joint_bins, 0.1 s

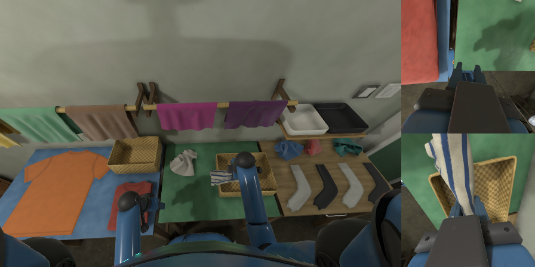R joints -4 -6 116 0 -100 -85, 432 -193 921, 19 1 -98, 98 -2 19, 30. L joints 9 -26 124 16 -92 -8, 302 187 882, 14 -26 -96, -4 -97 26, 29. Torso joints 765. Base. Head -3 52. Camera 106 -4 1684, 62 -3 -78, -5 -100 0

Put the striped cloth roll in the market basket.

136 127 127 131 134 120 75 128 128 128 128 128 128 78 128 128 128 128 128 128
